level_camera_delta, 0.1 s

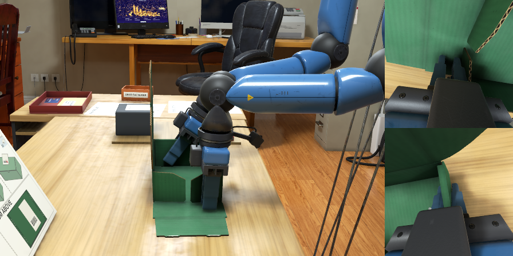R -48 395 1178, -56 83 -4, -7 0 100, 14. L 42 403 928, -6 100 0, -9 0 100, 16. Base. Camera 421, 1 26 97, 100 -2 0

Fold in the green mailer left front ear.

R500508500500499502498 L491499527501500488501 B500500500
